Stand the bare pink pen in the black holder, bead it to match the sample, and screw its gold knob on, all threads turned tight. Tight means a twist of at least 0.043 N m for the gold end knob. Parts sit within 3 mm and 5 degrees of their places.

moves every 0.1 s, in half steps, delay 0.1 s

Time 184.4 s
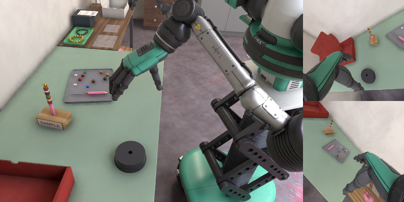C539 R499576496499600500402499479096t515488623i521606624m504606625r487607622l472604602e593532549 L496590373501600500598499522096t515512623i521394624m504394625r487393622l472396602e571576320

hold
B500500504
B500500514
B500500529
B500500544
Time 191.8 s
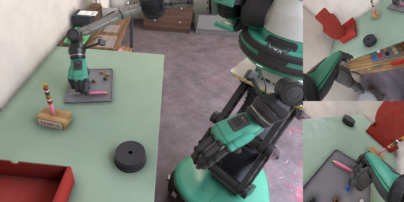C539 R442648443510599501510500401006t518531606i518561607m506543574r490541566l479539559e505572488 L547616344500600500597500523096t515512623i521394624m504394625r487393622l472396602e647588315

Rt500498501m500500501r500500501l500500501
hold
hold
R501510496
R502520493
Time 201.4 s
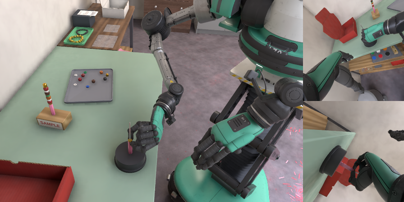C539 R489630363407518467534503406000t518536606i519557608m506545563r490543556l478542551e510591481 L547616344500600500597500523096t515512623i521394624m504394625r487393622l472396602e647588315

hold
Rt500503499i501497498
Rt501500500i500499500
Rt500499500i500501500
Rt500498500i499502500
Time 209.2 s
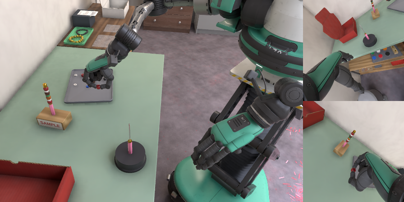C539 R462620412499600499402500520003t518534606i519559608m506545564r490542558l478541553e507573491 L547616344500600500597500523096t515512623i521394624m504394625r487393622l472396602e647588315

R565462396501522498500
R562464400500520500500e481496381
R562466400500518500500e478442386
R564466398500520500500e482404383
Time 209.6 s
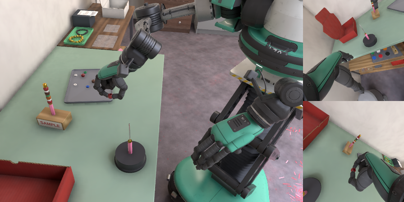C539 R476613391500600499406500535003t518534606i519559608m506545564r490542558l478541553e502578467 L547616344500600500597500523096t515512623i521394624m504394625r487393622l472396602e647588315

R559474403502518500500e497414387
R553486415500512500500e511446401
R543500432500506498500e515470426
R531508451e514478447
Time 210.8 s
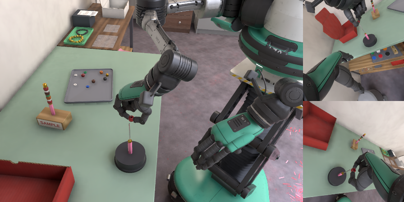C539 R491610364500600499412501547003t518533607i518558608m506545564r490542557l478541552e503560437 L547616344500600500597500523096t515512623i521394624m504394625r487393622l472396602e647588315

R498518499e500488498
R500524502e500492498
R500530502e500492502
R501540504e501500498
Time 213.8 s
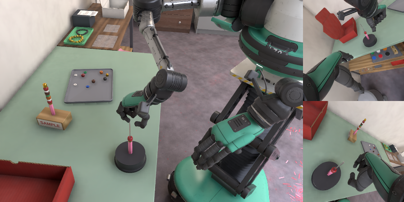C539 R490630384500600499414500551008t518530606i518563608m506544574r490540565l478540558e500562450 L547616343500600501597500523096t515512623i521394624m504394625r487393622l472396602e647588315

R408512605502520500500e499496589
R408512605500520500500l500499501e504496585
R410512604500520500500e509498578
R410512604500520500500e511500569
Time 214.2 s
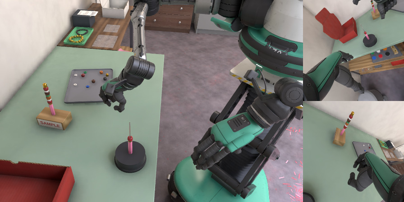C539 R471632405500600499422501563008t518530606i518563608m506544574r490540566l479539559e499561469 L547616344500600500597500523096t515512623i521394624m504394625r487393622l472396602e647588315

R410512604500520502500e513498561
R408512605500520502500
R410512604500520500500
R410512604500520500500
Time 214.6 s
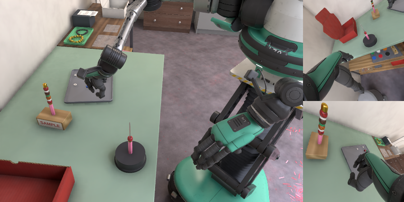C539 R453635426500600499432501573008t518530606i518563608m506544574r490540566l478539559e502561482 L547616344500600500597500523096t515512623i521394624m504394625r487393622l472396602e647588315

R410514604500520502500
R410514602500520502500
R418520594500518502500e500504500
R432532583500514502500e495506489
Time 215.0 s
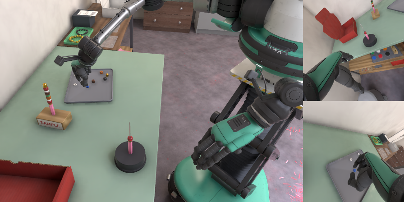C539 R435638446501600498442502582008t518530606i518563608m506544574r490540566l478539559e503562487 L547616344500600500597500523096t515512623i521394624m504394625r487393622l472396602e647588315

R449538560500508502500
R468538539
R484526518
R496514507
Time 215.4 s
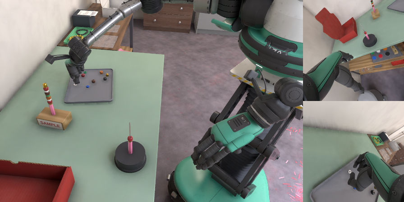C539 R425645458500600499447501585008t518530606i518563608m506544574r490540566l478539559e503564485 L547616344500600500597500523096t515512623i521394624m504394625r487393622l472396602e647588315

hold
hold
hold
R501512498500502500500
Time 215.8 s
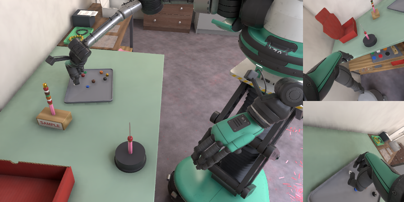C539 R425646458500600499446501584008t518530606i518563608m506544574r490540566l478539559e503565484 L547616344500600500597500523096t515512623i521394624m504394625r487393622l472396602e647588315

R503524497
R503528497
R502524500
R502514500
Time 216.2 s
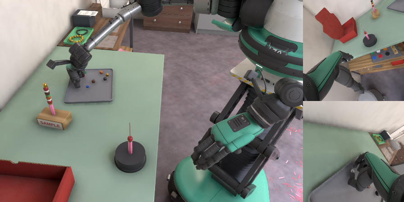C539 R425651458500600499447501585008t518530606i518563608m506544574r490540566l478539559e502567483 L547616344500600500597500523096t515512623i521394624m504394625r487393622l472396602e647588315

hold
Ri499501500
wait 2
Rt499505501i500496501
hold
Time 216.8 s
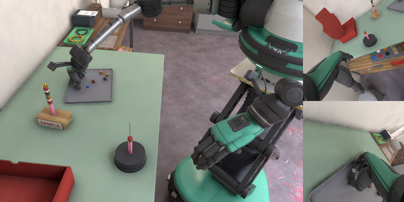C539 R426652458500600499447501585008t518531606i518563607m507544574r490540566l478539559e502567482 L547616344500600500597500523096t515512623i521394624m504394625r487393622l472396602e647588315

Rt500504500i501495500
R500502500i500495500
Rt500498499i500499499
Rt500501498i500497498m500500497r500500497l501501498
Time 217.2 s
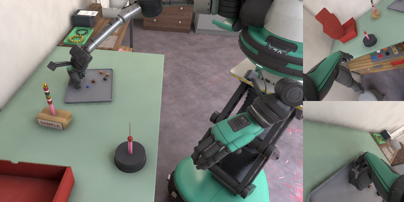C539 R425652458500600499447501585002t517534607i518558608m507544574r490540566l478539559e502567482 L547616344500600500597500523096t515512623i521394624m504394625r487393622l472396602e647588315

hold
Rt501504498m500500497r500500497l501500497
Rm500500497r500500497l500500498
Rt501503499i501497500m500500497r500500497l500500498
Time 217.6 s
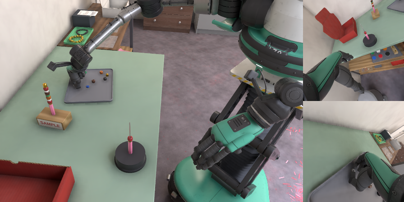C539 R426652458500600499447501585002t517534606i518558607m507544571r490540563l479539557e502567482 L547616344500600500597500523096t515512623i521394624m504394625r487393622l472396602e647588315

Rm500500497r500500497l500500498
R500498500m500500497r500500497l501501498
R500484500
R501464498t500504498i500496498m500500497r500501498l500501498
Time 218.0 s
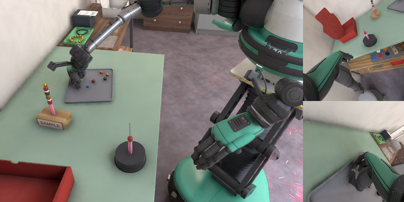C539 R426652458500600499447501585002t518534606i519558608m507544567r490540560l479540554e502567482 L547616344500600500597500523096t515512623i521394624m504394625r487393622l472396602e647588315

R510444483500496500500
R526434465500492500500
R547438433500488500500m500501499r500501499
R566446408500484500500e499478502
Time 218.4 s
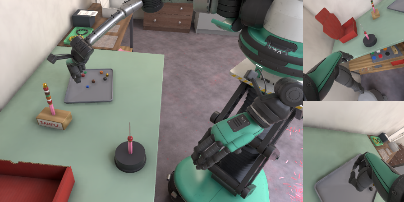C539 R429640453499600499444501583001t517534606i518557608m507544565r490541558l478541552e503564486 L547616344500600500597500523096t515512623i521394624m504394625r487393622l472396602e647588315

R574452391500482498500
R578452388500480498500
R580454390501480498500
R580454390502480500500
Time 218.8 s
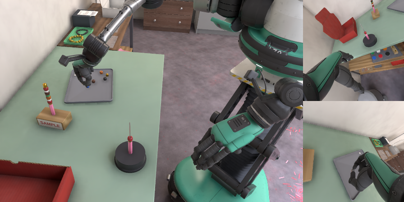C539 R444631432500600499434501575002t517534606i518557608m507545564r490542558l478541552e503560486 L547616343500600500597500523096t515512623i521394624m504394625r487393622l472396602e647588315

R578454388500480500500e486486452
R580452388500480498500e486482442
R580452388500480498500e486482435
R580454390500480498500e489486429
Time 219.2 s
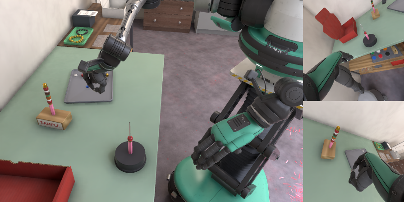C539 R460621410500600499424500565002t517534606i518557608m507545564r490542558l478541552e500558477 L547616344500600500597500523096t515512623i521394624m504394625r487393622l472396602e647587315

R578454390500480498500e492486424
R576452391500482500500e498484414 Le500492498
R577456393500482500500e502482409
R575458393500482500500e510468405
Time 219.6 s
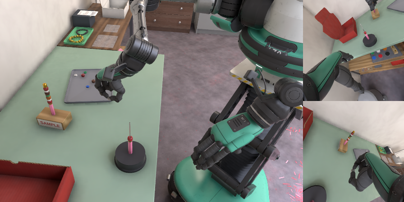C539 R476612388500600499416500555002t517534606i518557608m507545564r490542558l478541552e499555461 L547616344500600500597500523096t515512623i521394624m504394625r487393622l472396602e647588314

R569474405500486498500e516458412
R560490417500490498500e519466419
R544502438e518482438
R531508457500498500500
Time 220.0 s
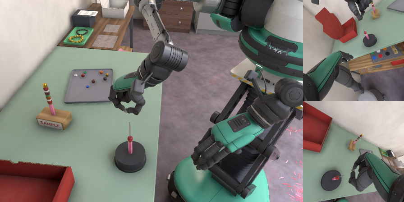C539 R490608368500600499412501547002t517534606i518557608m507545564r490542558l478541552e502548440 L547616343500600500597500523096t515512623i521394624m504394625r487393622l472396602e647587314

R516508480
hold
hold
hold
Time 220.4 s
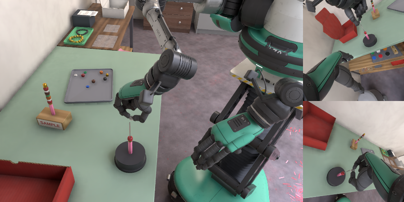C539 R492609366500600500412500547002t517534606i518557608m507545564r490542558l478541552e503548437 L547616344500600500597500523096t515512623i521394624m504394625r487393622l472396602e647587314

R496506499494500499500
R491514498490500500500t501504499r500501500
R492520500
R496522501
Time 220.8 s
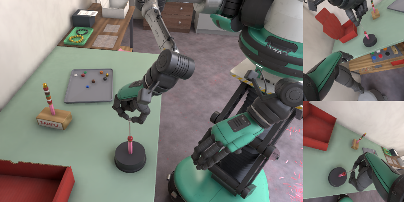C539 R491611365500600495412502547002t518534607i518557608m507545564r490542558l478541552e503549439 L547616343500600500597500523096t515512623i521394624m504394625r487393622l472396602e647587314

R500530500
R501540498
R502548500
R500550500
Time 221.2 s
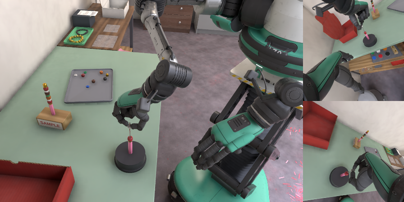C539 R491617365500600495412502547002t518534607i518557608m507545564r490542558l478541552e503552438 L547616344500600500597500523096t515512623i521394624m504394625r487393622l472396602e647587314

R500546500
R500538500e501510498
R500522500
R500508502
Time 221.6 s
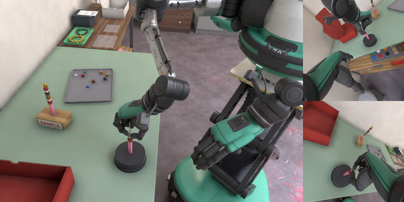C539 R490626365500600495412502547002t518534607i518557608m507545564r490542558l478541552e503556437 L547616344500600500597500523096t515512623i521394624m504394625r487393622l472396602e647587314

hold
hold
R500500500
hold
hold
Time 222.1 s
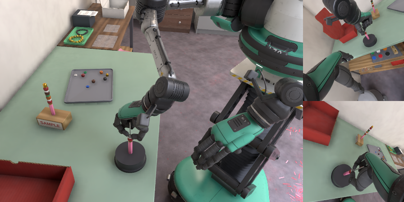C539 R491627365500600495412502547002t518534607i518557607m507545564r490542558l478541552e503556437 L547616344500600500597500523096t515512623i521394624m504394625r487393622l472396602e647587314

hold
hold
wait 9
Rt500503499i501497499m500500501
Rt499502499m500499502r500499501l500500501
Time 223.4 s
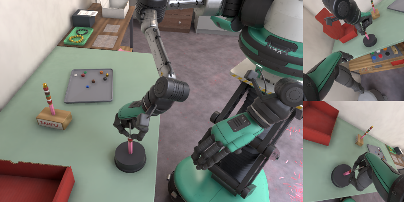C539 R491627365500600495412502547002t518534607i518557607m507545564r490542558l478541552e503556437 L547616344500600500597500523096t515512623i521394624m504394625r487393622l472396602e647587314

Rm500499503r500499502
Rt500502499i500498499l501500502
hold
Rt500501499i500499499l500499500
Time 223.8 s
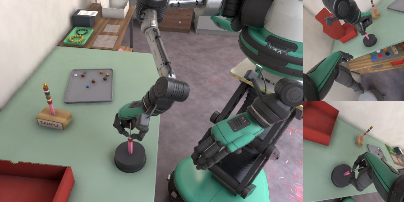C539 R491627365500600495412502547001t517534607i519557608m507544567r490541559l478541554e503556437 L547616344500600500597500523096t515512623i521394624m504394625r487393622l472396602e647587314

Rt499500500i501500500m500500499r500500499l499500499
Rt500499500i500501500
Rt500498500i500502500
Rt500497500i499503500
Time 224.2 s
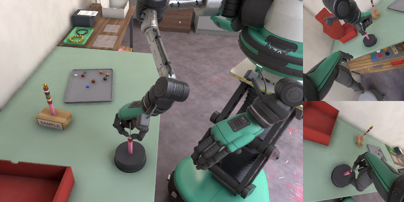C539 R491627365500600495412502547002t517534607i519557608m507544566r490541559l478541553e503556437 L547616344500600500597500523096t515512623i521394624m504394625r487393622l472396602e647587314

Rt500495501i499506500m500500503r500500502l501500502
Rt500497500m500500505r500499504l501499504
Rm500500506r500499504
Rm500500505r500499505l501498503
